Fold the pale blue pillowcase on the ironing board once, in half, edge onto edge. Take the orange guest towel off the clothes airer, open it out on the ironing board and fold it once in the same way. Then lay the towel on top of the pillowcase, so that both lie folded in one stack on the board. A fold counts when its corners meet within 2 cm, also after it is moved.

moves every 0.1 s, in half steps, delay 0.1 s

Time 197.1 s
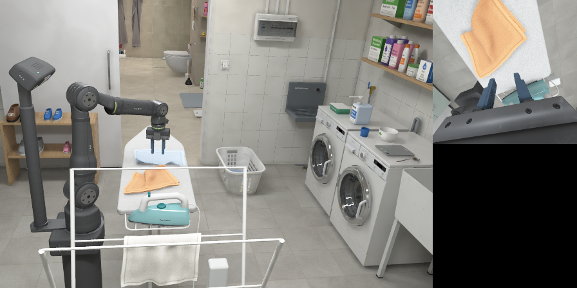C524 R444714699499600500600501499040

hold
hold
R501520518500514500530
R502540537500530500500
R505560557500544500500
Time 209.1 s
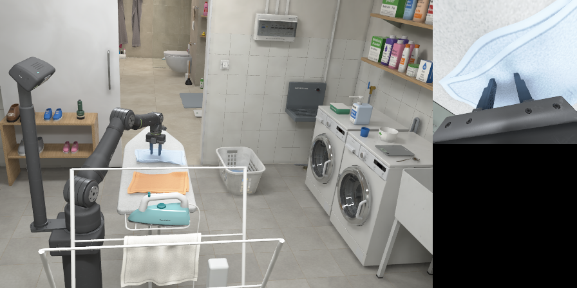C524 R426765801500600500598500482040

R501474499
R503450492500502500500
R510438462501506499500
R516450428499510499500
R522460400500512500500
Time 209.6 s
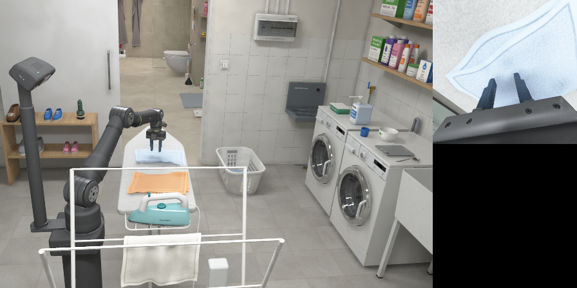C524 R427756796500600500598500479040

R523474389500514500500
R523478386500514500500
R521480390499514499500
R519486408497512500500
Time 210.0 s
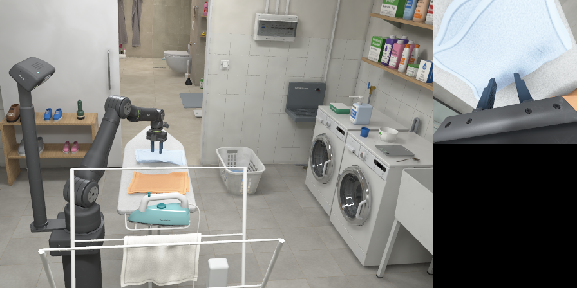C524 R432750774500600501595500470040

R515488427499510501500
R510494459
hold
R500502500
